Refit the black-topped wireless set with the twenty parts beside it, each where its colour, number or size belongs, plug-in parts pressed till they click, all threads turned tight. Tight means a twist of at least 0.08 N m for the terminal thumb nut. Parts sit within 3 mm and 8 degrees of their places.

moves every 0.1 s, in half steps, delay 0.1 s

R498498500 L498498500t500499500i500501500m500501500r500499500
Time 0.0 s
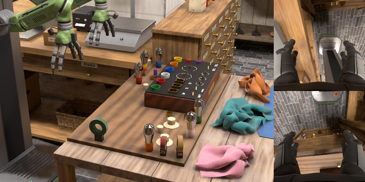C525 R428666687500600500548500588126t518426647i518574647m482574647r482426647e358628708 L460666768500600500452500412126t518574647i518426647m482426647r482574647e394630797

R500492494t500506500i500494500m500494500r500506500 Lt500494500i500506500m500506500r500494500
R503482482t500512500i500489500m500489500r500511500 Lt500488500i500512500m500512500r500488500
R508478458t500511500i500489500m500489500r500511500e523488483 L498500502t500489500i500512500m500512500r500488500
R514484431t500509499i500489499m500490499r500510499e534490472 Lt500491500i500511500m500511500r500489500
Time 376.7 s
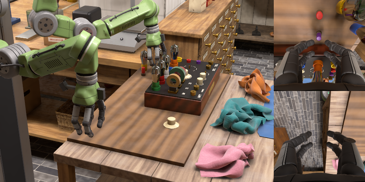C525 R467658534500600500537500593040t518472646i518528646m482528646r482472646e405619573 L528679715519598493537500593027t519522647i518478647m482479647r482522647e446632690

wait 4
L498506498
L498514498
L496520498
L498524498
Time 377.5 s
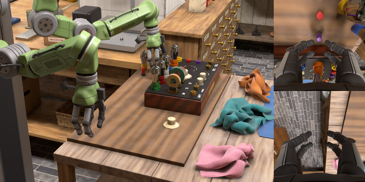C525 R467658534500600500537500593040t518472646i518528646m482528646r482472646e405619573 L528682715519598493537500593027t519522647i518478647m482479647r482522647e445633690

L498524498
L498522500
L498514500
L498510500t500497500i500503500m500503500r500497500
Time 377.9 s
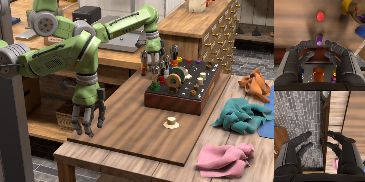C525 R467658534500600500537500593040t518472646i518528646m482528646r482472646e405619573 L528686715519598492537500593027t519522647i518478647m482479647r482522647e445635690

Lt500495500i500505500m500505500r500495500
Lt500495500i500505500m500505500
Lt500495500i500505500m500505500r500495500
Lt500495500i500505500m500505500r500495500
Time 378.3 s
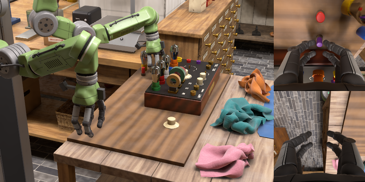C525 R467658534500600500537500593040t518472646i518528646m482528646r482472646e405619573 L528687715519598493537500593017t519516647i518483647m482484647r482517647e445636690

Lt500495500i500505500m500505500r500495500
Lt499500500i500501500m500505500r500495500
Lt500501500m500505500r500495500
Lm500505500r500495500
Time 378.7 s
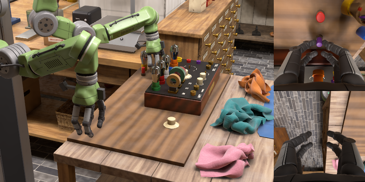C525 R467658534500600500537500593040t518472646i518528646m482528646r482472646e405619573 L528687715519598493537500593014t518515647i518485647m482489647r482511647e445636690

Lm500506500r500495500
Lm500505500r500495500
Lt500491496i500513495m500511495r500490495
Lt500476487i500533481m500530479r500470480
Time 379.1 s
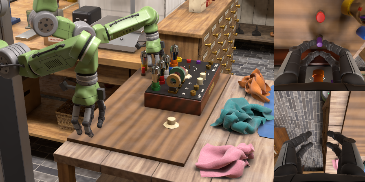C525 R467658534500600500537500593040t518472646i518528646m482528646r482472646e405619573 L528687715519598493537500593013t519515647i518486647m482494647r482507647e445636690

Lt500464476i500547463m500544460r500456461
L498496500t500462473i500550458m500546455r500454456
L498478500t500463474i500549459m500545457r500455457
L498452500t500464475r500455458
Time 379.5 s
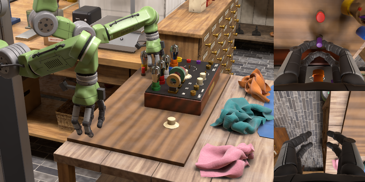C525 R467658534500600500537500593040t518472646i518528646m482528646r482472646e405619573 L528686715520598493537500593008t519512645i518487646m482496645r482505645e445635690

L500420502
L504394504
L514378509498504500500
L523376515498508502500
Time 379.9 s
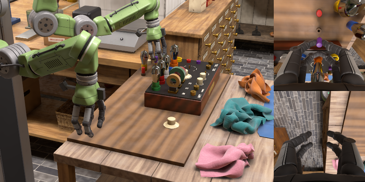C525 R467658534500600500537500593040t518472646i518528646m482528646r482472646e405619573 L529666715520598492538500593008t519512645i518487646m482496645r482505645e448626692

L537396520500512502500
L547426523500516500500
L559462523500520500500
L573488522500524500500
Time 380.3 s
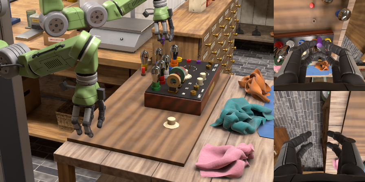C525 R467658534500600500537500593040t518472646i518528646m482528646r482472646e405619573 L539650720518598490548500588008t519512645i518487646m482496645r482505645e461614697

L593512511500530500500
L610526498500534498500
L617534479500536496500
L610538462502536496500
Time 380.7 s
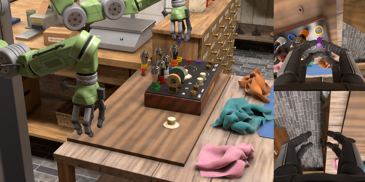C525 R467658535500600500537500593040t518472646i518528646m482528646r482472646e405619573 L560654720514598485567502574008t519512645i518487646m482496645r482505645e481608703

L587538455502530496500
L561536457502520496500
L532534472502510496500
L513532487502504496500
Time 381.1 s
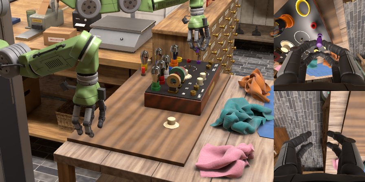C525 R467658534500600500537500593040t518472646i518528646m482528646r482472646e405619573 L575662713512598483578501563008t519512645i518487646m482496645r482505645e493602701

L502522496
hold
L498498500500500498500
L496498498
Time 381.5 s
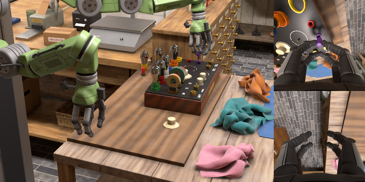C525 R467658535500600500537500593040t518472646i518528646m482528646r482472646e405619573 L575665712513598484578500562008t519512645i518487646m482496645r482505645e493603701

hold
Lt499465476i501550458
hold
hold
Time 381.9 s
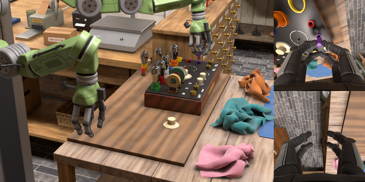C525 R467658534500600500537500593040t518472646i518528646m482528646r482472646e405619573 L575665712513598484578500562008t518512645i518487645m482496645r482505645e493603701

hold
L496498496
L496498494
L496500494
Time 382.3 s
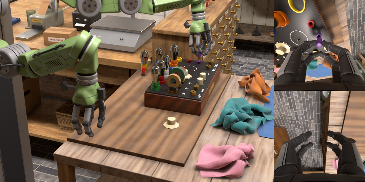C525 R467658535500600500537500593040t518472646i518528646m482528646r482472646e405619573 L575665712513598484578500562008t518512645i518487645m482496645r482505645e493604701

L496502496
L496506498
L496510500
L496516500
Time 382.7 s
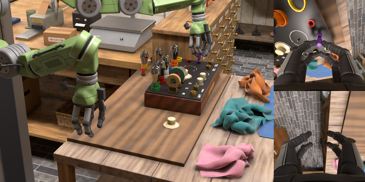C525 R467658535500600500537500593040t518472646i518528646m482528646r482472646e405619573 L575667711513598484578500562008t518512645i518487645m482496645r482505645e493604700

L496522500
L496526498
L496526498
L494530498
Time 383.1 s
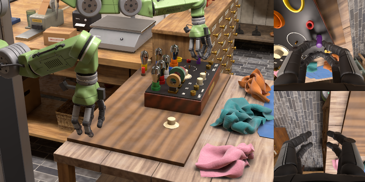C525 R467658534500600500537500593040t518472646i518528646m482528646r482472646e405619573 L575670712513598484578500562008t518511645i518487645m482496645r482505645e493605700

L496536498
L496536500498500502500t501464476i500549461
L496534500
L496522500
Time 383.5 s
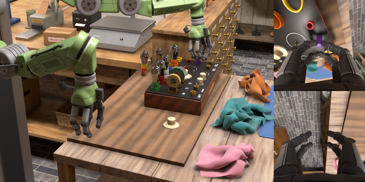C525 R466658534500600500537500593040t518472646i518528646m482528646r482472646e405620573 L575671712514598484578499562008t518511644i518487645m482496645r482505645e494605701

L496508500
L496498500
L496492500
L496490500
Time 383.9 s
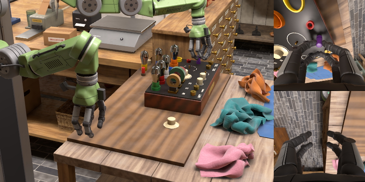C525 R467658534500600500537500593040t518472646i518528646m482528646r482472646e405620573 L575670711512598484578501562008t518511645i518487645m482496645r482505645e493605700

hold
Lt500464475i500550459
L496492498
hold
